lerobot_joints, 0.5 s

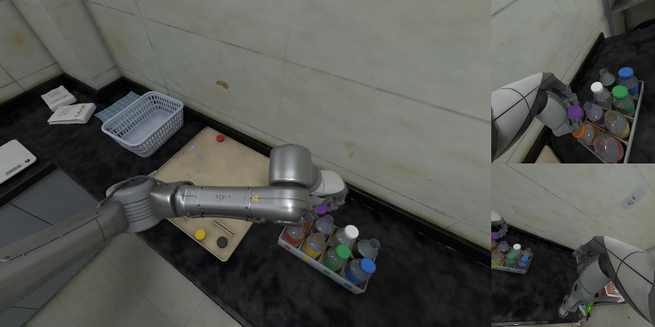R joints 81 56 -44 100 -113 96 -126, 631 -152 1206, 0 0 -100, 100 0 0, 104, tips 9 -10 133, 25 112 135, 7 113 135, -11 113 131. L joints 46 34 -37 94 38 -74 31, 751 171 936, 1 -3 -100, -96 29 -2, 26, tips 15 -27 134, 26 -68 135, 7 -71 135, -11 -46 60. Torso joints 745. Base. Camera 451 71 1470, 33 50 -80, 81 -58 -3
{"right_j1.pos": 81.4, "right_j2.pos": 56.4, "right_j3.pos": -43.8, "right_j4.pos": 100.3, "right_j5.pos": -113.0, "right_j6.pos": 96.5, "right_j7.pos": -125.8, "right_grip.pos": 100, "right_thumb_x.pos": 8.8, "right_thumb_y.pos": -9.9, "right_thumb_z.pos": 133.1, "right_index_x.pos": 24.9, "right_index_y.pos": 112.2, "right_index_z.pos": 134.9, "right_middle_x.pos": 6.5, "right_middle_y.pos": 112.7, "right_middle_z.pos": 135.3, "right_ring_x.pos": -11.4, "right_ring_y.pos": 113.1, "right_ring_z.pos": 131.3, "left_j1.pos": 45.9, "left_j2.pos": 34.3, "left_j3.pos": -36.7, "left_j4.pos": 93.9, "left_j5.pos": 37.7, "left_j6.pos": -73.8, "left_j7.pos": 31.1, "left_grip.pos": 25, "left_thumb_x.pos": 14.7, "left_thumb_y.pos": -27.4, "left_thumb_z.pos": 134.2, "left_index_x.pos": 26.0, "left_index_y.pos": -67.8, "left_index_z.pos": 135.3, "left_middle_x.pos": 7.0, "left_middle_y.pos": -70.7, "left_middle_z.pos": 135.0, "left_ring_x.pos": -11.2, "left_ring_y.pos": -46.3, "left_ring_z.pos": 60.1, "t1.pos": 745.3, "forward.pos": 0.0, "left.pos": 0.0, "turn_left.pos": 0.0}

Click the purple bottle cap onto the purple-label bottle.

{"right_j1.pos": 81.4, "right_j2.pos": 56.4, "right_j3.pos": -43.7, "right_j4.pos": 100.4, "right_j5.pos": -113.0, "right_j6.pos": 96.5, "right_j7.pos": -125.8, "right_grip.pos": 100, "right_thumb_x.pos": 8.8, "right_thumb_y.pos": -9.9, "right_thumb_z.pos": 133.1, "right_index_x.pos": 24.9, "right_index_y.pos": 112.2, "right_index_z.pos": 134.9, "right_middle_x.pos": 6.5, "right_middle_y.pos": 112.7, "right_middle_z.pos": 135.4, "right_ring_x.pos": -11.4, "right_ring_y.pos": 113.0, "right_ring_z.pos": 131.4, "left_j1.pos": 47.4, "left_j2.pos": 30.1, "left_j3.pos": -38.8, "left_j4.pos": 88.5, "left_j5.pos": 35.4, "left_j6.pos": -70.9, "left_j7.pos": 31.1, "left_grip.pos": 10, "left_thumb_x.pos": 16.8, "left_thumb_y.pos": -55.4, "left_thumb_z.pos": 125.1, "left_index_x.pos": 23.6, "left_index_y.pos": -54.9, "left_index_z.pos": 131.1, "left_middle_x.pos": 6.3, "left_middle_y.pos": -57.4, "left_middle_z.pos": 129.8, "left_ring_x.pos": -11.1, "left_ring_y.pos": -46.1, "left_ring_z.pos": 60.6, "t1.pos": 745.3, "forward.pos": 0.0, "left.pos": 0.0, "turn_left.pos": 0.0}
